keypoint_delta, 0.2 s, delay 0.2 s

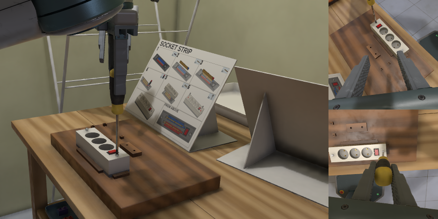R -92 216 775, 0 100 0, 37 0 -93, 29. L -131 200 1018, 4 75 -66, -100 0 -6, 56. Base. Camera 463, 1 32 95, 100 -5 0

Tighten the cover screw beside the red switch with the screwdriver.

R500502500541500485455500515 L500500500 B500500500
